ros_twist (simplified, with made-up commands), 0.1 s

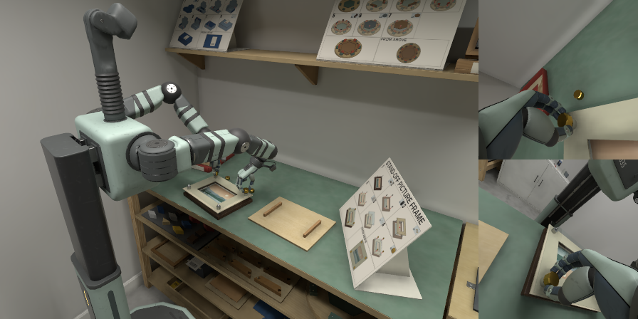R 520 -109 929, 1 -1 -100, -90 44 -1, 19, tips 12 24 104, 20 55 105, 5 54 105, -9 35 48. L 524 106 930, 0 1 -100, -83 -56 0, 19, tips 13 -23 104, 20 -55 105, 5 -54 105, -9 -35 48. Base. Camera -276 -909 1617, 62 65 -43, 72 -69 -1

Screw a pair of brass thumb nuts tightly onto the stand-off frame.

right_twist: {linear: {x: 0.000, y: 0.000, z: 0.000}, angular: {x: 0.01, y: 0.00, z: -1.93}}
right_gripper: {position: 0.003}
right_thumb: {thumb_x: 0.003, thumb_y: 0.019, thumb_z: -0.010}
right_index: {index_x: 0.000, index_y: 0.000, index_z: 0.000}
right_middle: {middle_x: 0.004, middle_y: -0.010, middle_z: -0.006}
right_ring: {ring_x: 0.000, ring_y: 0.010, ring_z: -0.007}
left_twist: {linear: {x: 0.000, y: 0.000, z: 0.000}, angular: {x: 0.02, y: 0.01, z: -2.00}}
left_gripper: {position: 0.004}
left_thumb: {thumb_x: 0.000, thumb_y: 0.000, thumb_z: 0.000}
left_index: {index_x: 0.000, index_y: 0.000, index_z: 0.000}
left_middle: {middle_x: 0.000, middle_y: 0.000, middle_z: 0.000}
left_ring: {ring_x: 0.000, ring_y: -0.010, ring_z: -0.010}
cmd_vel: {linear: {x: 0.000, y: 0.000}, angular: {z: 0.00}}
